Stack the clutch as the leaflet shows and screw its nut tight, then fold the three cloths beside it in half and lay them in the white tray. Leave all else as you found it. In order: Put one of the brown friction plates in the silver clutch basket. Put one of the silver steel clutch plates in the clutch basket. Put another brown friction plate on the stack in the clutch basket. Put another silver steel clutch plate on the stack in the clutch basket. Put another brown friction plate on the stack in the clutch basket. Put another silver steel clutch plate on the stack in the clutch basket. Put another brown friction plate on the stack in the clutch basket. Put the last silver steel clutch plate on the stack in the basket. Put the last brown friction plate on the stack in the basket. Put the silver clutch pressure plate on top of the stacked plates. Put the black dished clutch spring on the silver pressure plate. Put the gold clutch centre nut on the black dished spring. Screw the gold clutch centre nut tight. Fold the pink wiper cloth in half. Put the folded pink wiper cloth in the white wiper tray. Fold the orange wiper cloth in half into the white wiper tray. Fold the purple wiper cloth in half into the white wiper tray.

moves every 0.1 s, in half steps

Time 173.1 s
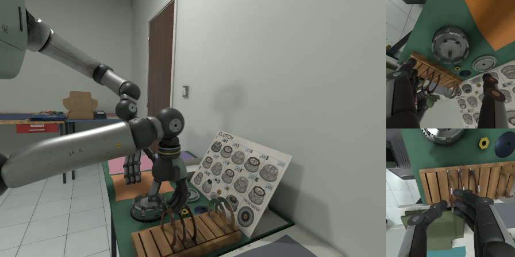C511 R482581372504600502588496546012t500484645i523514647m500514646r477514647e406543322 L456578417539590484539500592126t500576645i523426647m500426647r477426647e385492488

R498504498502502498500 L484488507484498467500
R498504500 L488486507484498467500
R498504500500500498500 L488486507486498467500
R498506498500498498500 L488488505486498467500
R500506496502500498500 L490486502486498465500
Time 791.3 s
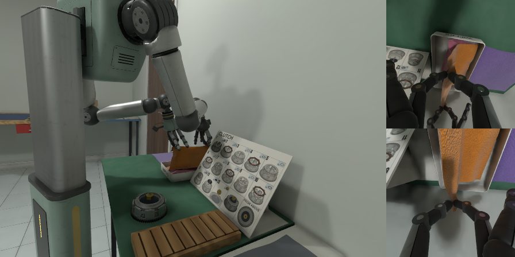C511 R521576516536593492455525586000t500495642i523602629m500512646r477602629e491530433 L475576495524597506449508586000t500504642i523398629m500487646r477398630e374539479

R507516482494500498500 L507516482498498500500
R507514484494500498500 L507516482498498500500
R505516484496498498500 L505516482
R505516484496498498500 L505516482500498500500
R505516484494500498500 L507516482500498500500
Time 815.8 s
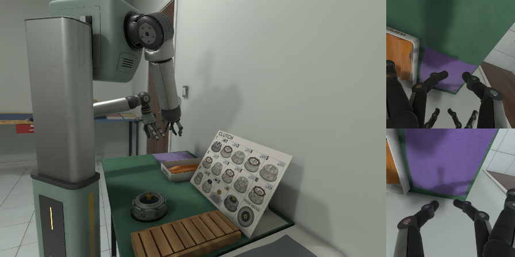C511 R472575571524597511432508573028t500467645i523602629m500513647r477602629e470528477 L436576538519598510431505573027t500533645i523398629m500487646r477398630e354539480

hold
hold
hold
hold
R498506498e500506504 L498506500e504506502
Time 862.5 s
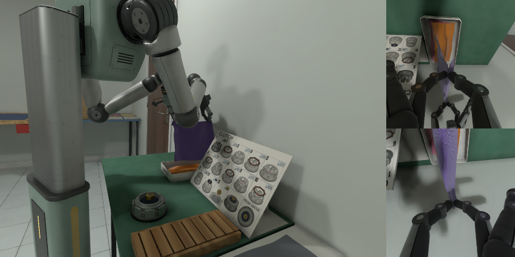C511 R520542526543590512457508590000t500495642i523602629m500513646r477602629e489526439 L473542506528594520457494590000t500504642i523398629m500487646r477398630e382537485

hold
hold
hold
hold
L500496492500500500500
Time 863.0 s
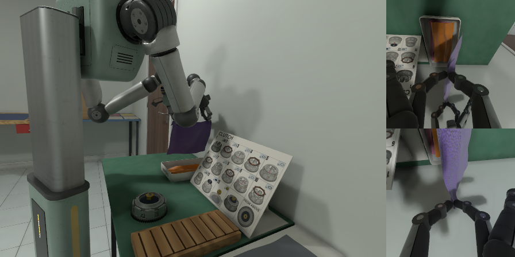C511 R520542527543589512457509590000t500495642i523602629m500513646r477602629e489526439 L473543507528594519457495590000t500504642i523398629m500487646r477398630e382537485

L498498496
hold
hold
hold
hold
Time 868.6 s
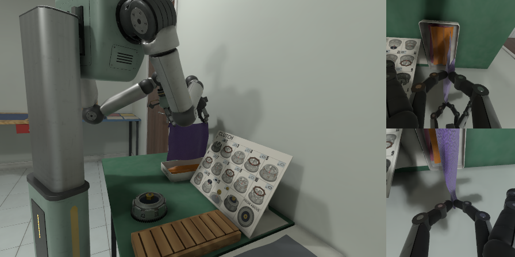C511 R515545529539591509457510590000t500495642i523602629m500513646r477602629e487526442 L468546509528595516455498590000t500504642i523398629m500487646r477398630e377538481

R488516505 L488516505496500500500
R490518504498498502500 L492516504498498502500
R492518504 L492518504
R494518506 L494520504
R496520504 L496522504498500500500
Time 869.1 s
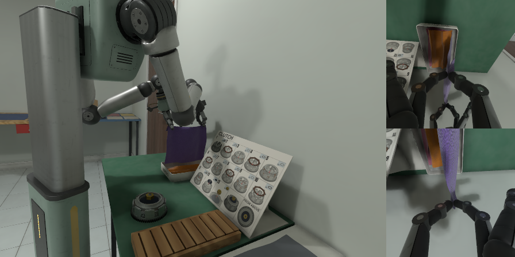C511 R513551531538592508456511589000t500495642i523602629m500513646r477602629e486526443 L466552510527595514455500589000t500504642i523398629m500487646r477398630e374539478

R496522504498500500500 L496522504
R496522502498500502500 L496522504
R496522502 L496522502
R498520500 L498520500498500500500
R500516496498500500500 L500518496
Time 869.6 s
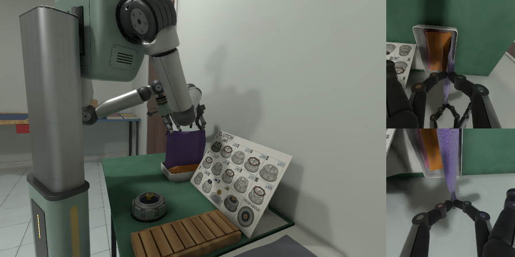C511 R512557532537593507456511589000t500495642i523602629m500513646r477602629e487526442 L465558512527595513455501589000t500504642i523398629m500487646r477398630e372539476

R504514490496500502500 L504514490498500502500
R505512486 L507512484498500502500
R507512480496500502500 L509510480498500502500
R509510478496500502500 L509512478498500502500
R509510480496500502500 L509512480
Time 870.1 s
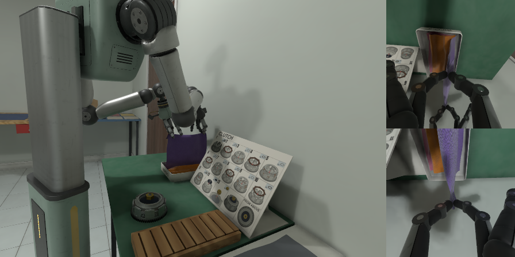C511 R514561528535594503456514589000t500495642i523602629m500513646r477602629e487527440 L467562507525596511455502589000t500504642i523398629m500487646r477398630e373539476

R509510482496500500500 L507512482498500500500
R507512482496500500500 L507512482498500502500
R507514482496500500500 L507512482498498502500
R507512482496500500500 L507512484
R507512482496500500500 L507514482498500500500
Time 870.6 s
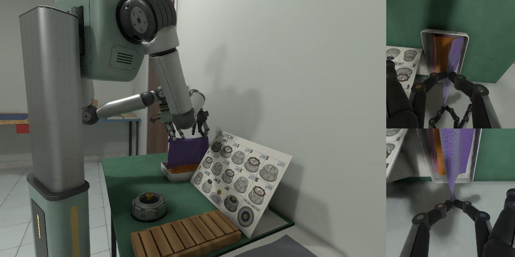C511 R517565523535594500456517588000t500495642i523602629m500513646r477602629e487528437 L470566503524597510454502589000t500504642i523398629m500487646r477398630e373539477

R507512484496500500500 L505512482498500500500
R507512484494500498500 L505512482498498500500
R505512484 L507514484
R505512484496500498500 L507514484498498500500
R505512486 L505510486
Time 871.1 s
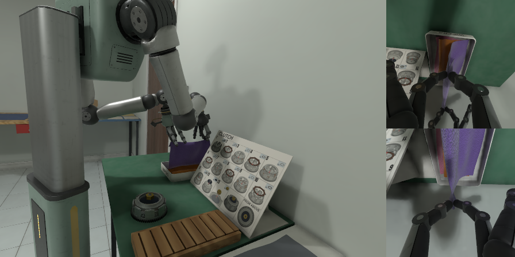C511 R519569519535593496456521587000t500495642i523602629m500513646r477602629e488529435 L472570498523597508453504588000t500504642i523398629m500487646r477398630e374539478

R503508488496500500500 L503508488500498500500
R502506490 L502506490
R502504494498500498500 L502504492
hold
hold
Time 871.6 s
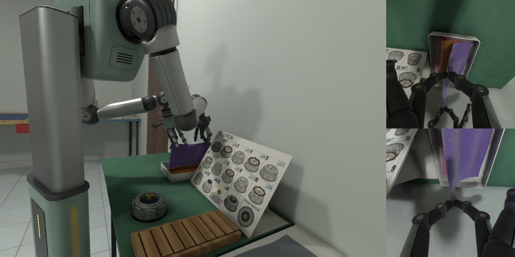C511 R520571517536593493456523587000t500495642i523602629m500513646r477602629e489529434 L473572496523597509452504588000t500504642i523398629m500487646r477398630e374539479

R498498498
hold
hold
hold
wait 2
R500500496498500500500 L500500496498498500500
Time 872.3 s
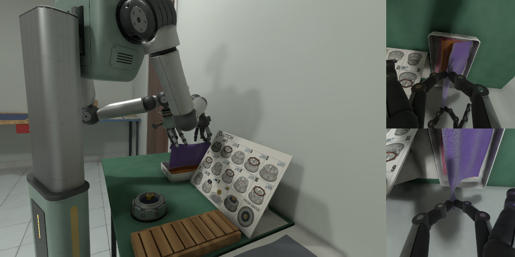C511 R520571517536593493456523587000t500495642i523602629m500513646r477602629e489529434 L473572496523597508452504587000t500504642i523398629m500487646r477398630e374539478

R502500492 L502502492
R503502488496502498500 L503504488500498500500
R503504484494502496500 L505504484500496500500
R505506482494500496500 L505506482498496500500
R507510480494500498500 L507510480498496500500
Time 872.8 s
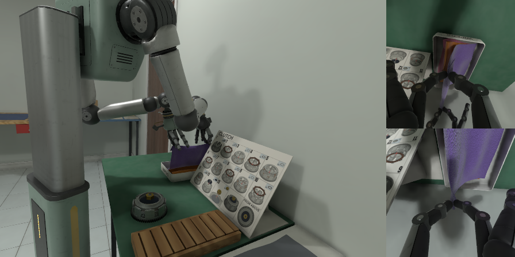C511 R522573513538592489457528586000t500495642i523602629m500513646r477602629e490529433 L475574492522597508449505586000t500504642i523398629m500487646r477398630e375539479

R507510480494500498500 L507510482498498500500
R507510482494500498500 L507510484498498500500
R505512484 L505512484
R503512488496500498500 L503512486
R503512488 L503512488498498500500
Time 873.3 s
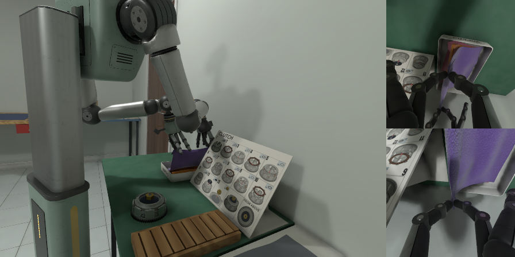C511 R524576509539591484457533584000t500495642i523602629m500513646r477602629e491529430 L477577488522597507447506585000t500504642i523398629m500487646r477398630e376538479

R504514490498502500500 L504514490
R502514490 L502514492
R500514492 L500514494
R500514496 L500514496
R498514498 L498516496
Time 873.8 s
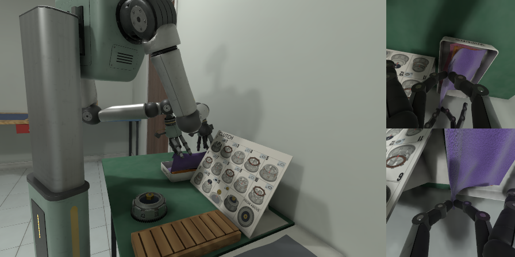C511 R525581507539591483458533584000t500495642i523602629m500513646r477602629e492529429 L478582487522597506447506584000t500504642i523398629m500487646r477398630e376538479

R498516498 L498518498500502500500
R498518498502500500500 L496518500500504500500
R498518500506500502500 L498516502
R496516500508500504500 L496518502502502500500
R496516502508502504500 L494516506502502500500
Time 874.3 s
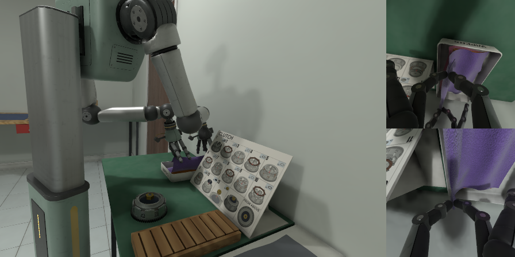C511 R524586507537592487458529586000t500495642i523602629m500513646r477602629e492530427 L478587487522597507449506586000t500504642i523398629m500487646r477398630e376538479

R496514506508502504500 L492514508500502500500
R492512510510500506500 L492514510500502500500
R491510510512500505500 L493514512
R491510512512500505500 L491512514500502500500
R493510512510500506500 L489512515
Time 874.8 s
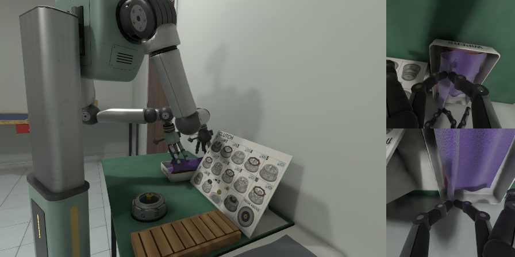C511 R523590511532595496457518588000t500495642i523602629m500513646r477602629e492531425 L476591491522597506450506587000t500504642i523398629m500487646r477398630e374539479

R491510512508500504500 L491510512502502500500
R491510512508500504500 L491510512502502500500
R493508512508500504500 L491508514500502498500
R491508512508500504500 L489508515
R491508512506500502500 L491506514500504500500
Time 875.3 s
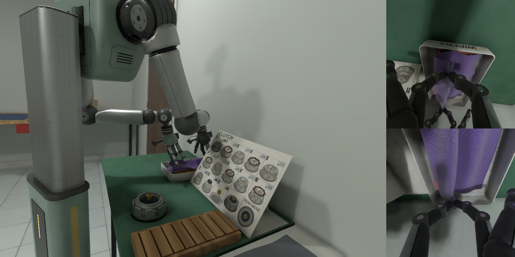C511 R521593515529596503457510590000t500495642i523602629m500513646r477602629e491531425 L473594495522597506452505588000t500504642i523398629m500487646r477398630e372539478

R491506512506500502500 L491506514
R493504512506500502500 L491506514500502500500
R492504510504500502500 L493504512500502498500
R492502508 L494502508
R494500506 L494500506
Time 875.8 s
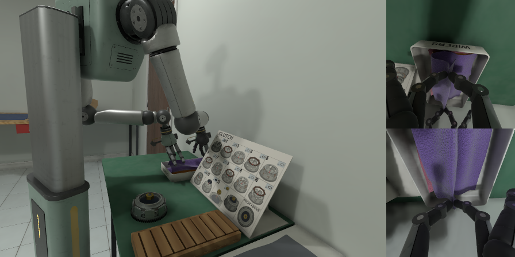C511 R519595518527596506457507590000t500495642i523602629m500513646r477602629e491531427 L472595499523597505454506589000t500504642i523398629m500487646r477398630e371539477

L496500502
hold
R498498498
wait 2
R496500500 L498500502
R496500502502500502500 L496500504500502500500
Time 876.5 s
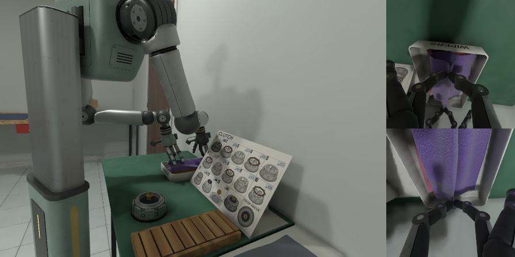C511 R519595518527596506457506590000t500495642i523602629m500513646r477602629e491531427 L472596499523597505454506589000t500504642i523398629m500487646r477398630e370539477

R496502504 L494500504
R494504506502502500500 L494502506
R492504510502502500500 L492504510
R492506510 L493506512500502500500
R492506510502500502500 L493506512
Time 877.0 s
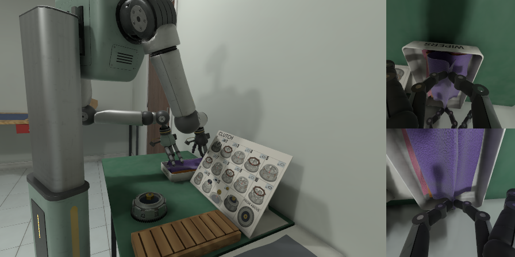C511 R517597521526596507457505590000t500495642i523602629m500513646r477602629e490530429 L470597502523597505456506589000t500504642i523398629m500487646r477398630e370539476

R492508510 L492506510
R492508510502500500500 L491506510
R492508510502502500500 L491508510
R494506506 L492508508
R494506506502500500500 L494506506500502500500
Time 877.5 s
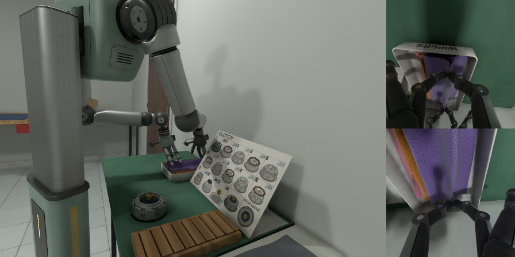C511 R516599524526596508458503591000t500495642i523602629m500513646r477602629e490529431 L468599505523597505456506589000t500504642i523398629m500487646r477398630e369539476

R496504504 L496502506
R498502502 L498500502
L498500500
hold
hold
Lt500508503m500497500
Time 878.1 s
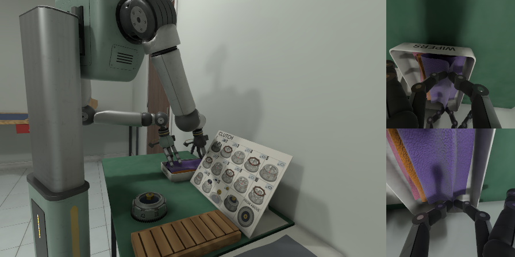C511 R516600525526596509458503591000t500495642i523602629m500513646r477602629e491529432 L468600506523597505456506590000t500504642i523398629m500487646r477398630e370539476

Lt500507502
hold
Lt500506500m500496500
Lt500506500m500496500
Lt500506500m500496500
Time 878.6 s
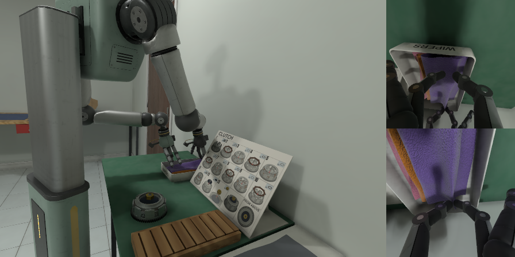C511 R516600525526596509458503591000t500495642i523602629m500513646r477602629e491529432 L468600506523597505456506590014t500513644i523398629m500482646r477398630e370539476

Lt500507501m500496500
hold
R498498500
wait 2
R498498498
Rt500492502m500504500
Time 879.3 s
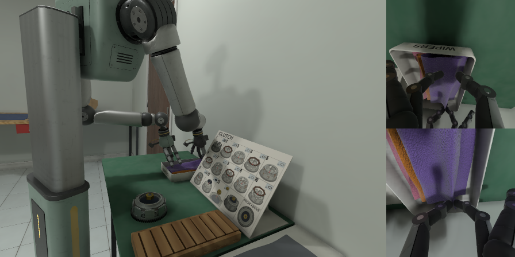C511 R515600525526596509458503591000t500495642i523602629m500513646r477602629e491529432 L468600506523597505456506590023t500519645i523398629m500479646r477398630e370539476

Rt500493502m500503500
Rt500493502
Rt500493501m500504500
Rt500493501m500504500
Rt500493501m500504500
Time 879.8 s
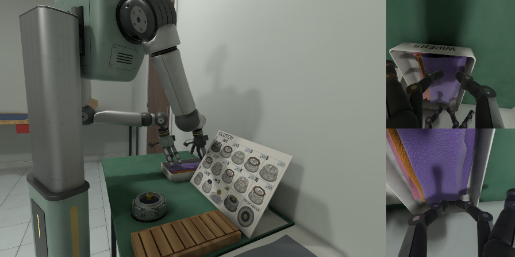C511 R516600525526596509458503591015t500485644i523602629m500518646r477602629e490529432 L468600506523597505456506590023t500519645i523398629m500479646r477398630e370539476

Rt500494501m500505501
Rm500505501
Rm500505500
Rm500504500
Rm500504500
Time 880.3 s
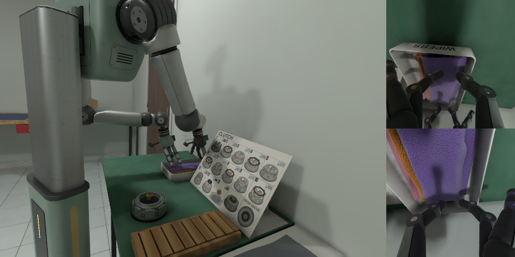C511 R516600525526596509458503591026t500481645i523602629m500524646r477602629e490529432 L468600506523597505456506590023t500519645i523398629m500479646r477398630e370539476

Rm500505500
Rm500505500
Rt500494500m500497500 Lt500504500
R498492498t500491500m500499500 L498494500t500508500m500496500
R498486498t500488500m500502500 L498488500t500511500m500493500
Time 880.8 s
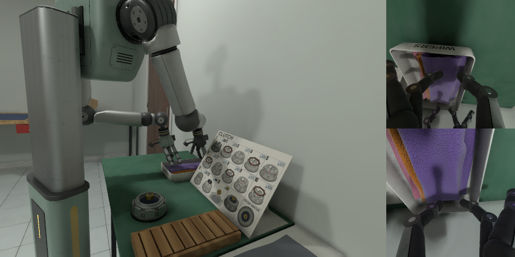C511 R515599525526596509458503591033t500476645i523602629m500526646r477602629e490529432 L468599506523597505456506590028t500523645i523398629m500477646r477398630e370539476

R498480498500502500500t500487500m500508500 L500482498502502500500t500512500m500490500
R498474496t500487500m500511500 L500476496t500513500m500489500
R498466496t500487500m500512500 L498470498502500502500t500513500m500488500
R498460496t500487500m500512500 L500464496502500502500t500513500m500488500
R498460496498502500500t500487500m500512500 L500462496t500513500m500487500
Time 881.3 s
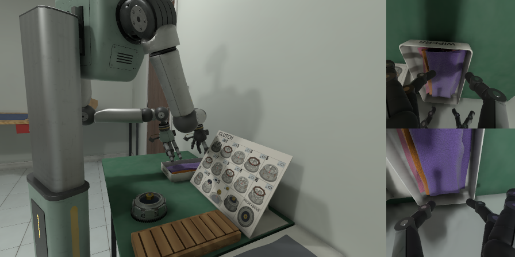C511 R515591524526596509459503591065t500458645i523602629m500541647r477602629e489530431 L468591505522597506457504590061t500540645i523398629m500461646r477398630e370539476

R496460496t500487500m500512500 L500462496502500500500t500513500m500488500
R498458498498500498500t500489500m500510500 L500462496504500500500t500513500m500488500
R498458496m500507500 L500462496
R498458498498498498500 L500460494
R498460496498498498500 L500460492500498500500
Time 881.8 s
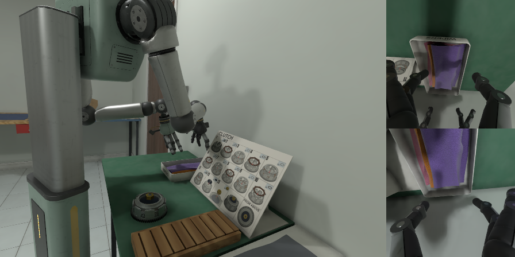C511 R515580523527596507459505591088t500447645i523602629m500552647r477602629e486531431 L469581504522597508457502590088t500554645i523398629m500448647r477398630e371539475

R498460496498498498500 L502460492502498500500
R496460496496498498500 L502458492502498500500
R498458498496496496500 L500460494
R498460498 L502460492500498500500e510498508
R498464498498498498500 L502464492502498500500e511498511
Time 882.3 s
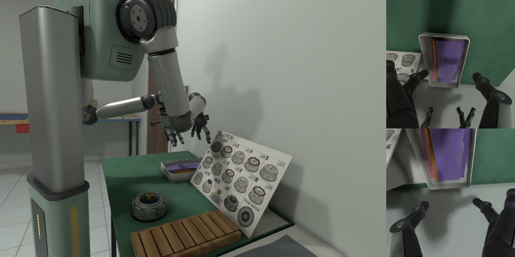C511 R515569523529596506456508590089t500446645i523602629m500553647r477602629e484530433 L470570502522597509455502589089t500554645i523398629m500447647r477398630e373539476

R498472496498498498500 L500470494502498500500e510500506
R498478498500498498500 L500476494
R498484498500498500500 L500484494
R498490498 L500490496
hold
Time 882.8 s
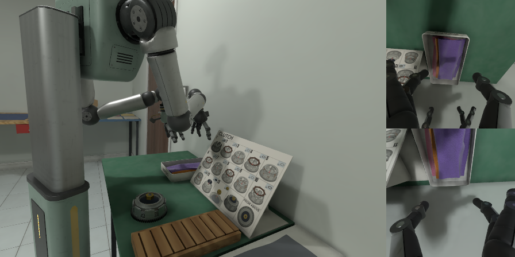C511 R515565523529596506455508589089t500446645i523602629m500553647r477602629e483530435 L470566502522597510455501589089t500555645i523398629m500447647r477398630e375539476

hold
hold
B498501500
B491505500
B480511500
R492494496500500498500 B470516500
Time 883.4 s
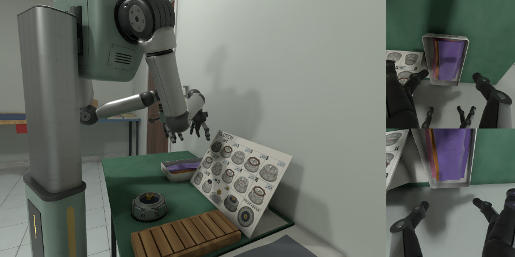C511 R512566521528596505455508589089t500446645i523602629m500553647r477602629e479531432 L467566500521597510455501589089t500555645i523398629m500447647r477398630e370539475

B461521500
B454525500
B448528500
B445530500
B444530499
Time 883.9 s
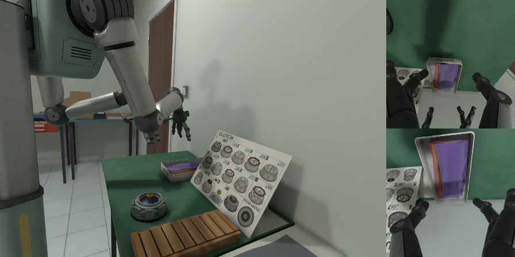C511 R484565508529595505455509589089t500446645i523602629m500553647r477602629e452530420 L439566487522597510455501589089t500555645i523398629m500447647r477398630e344539462

B444531499
B447529500
B450527500
L500500502500498500500 B455524500
B463520500
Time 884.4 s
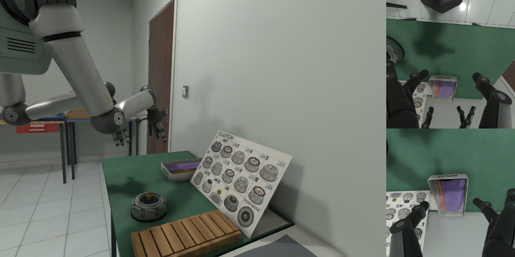C511 R454565494530595505455509589089t500446645i523602629m500553647r477602629e423530406 L409565473522597510454501589089t500555645i523398629m500447647r477398630e314539448

B471516500
B480511500
B491505500
hold
hold
